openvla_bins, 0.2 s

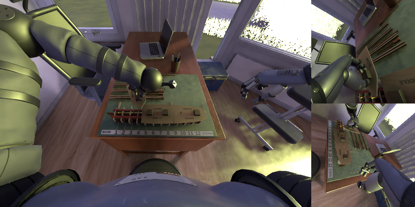R 368 -24 402, 0 57 82, -76 -54 37, 20, tips 15 29 125, 23 64 126, 7 65 126, -10 40 66, -21 39 60. L -89 -38 529, -32 61 73, 25 79 -55, 23, tips 15 -24 124, 23 -62 126, 6 -62 125, -10 -43 56, -22 -42 51. Base. Head 0 54. Camera 567, 0 -58 -82

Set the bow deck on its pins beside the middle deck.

128 128 128 128 128 128 52 128 128 128 128 128 128 128 128 128 128 128 128 128 128 128 119 133 124 128 153 164 21 128 128 128 128 128 128 128 128 128 128 128 128 128 128 128 128 128 128 128 128
